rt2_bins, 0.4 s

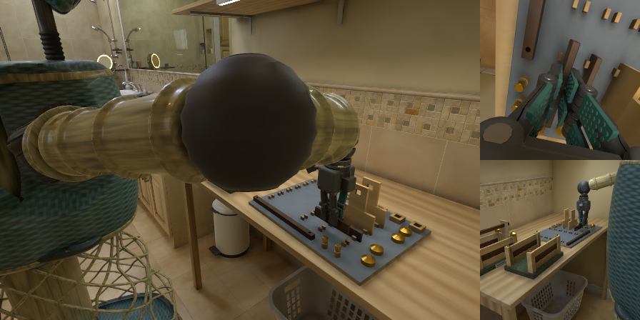R 701 -329 76, 0 0 -100, 97 26 0, 7. Base. Camera 283 -859 491, 27 89 -36, 95 -30 -3

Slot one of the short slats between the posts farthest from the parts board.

0 107 190 158 128 128 90 255 128 128 128
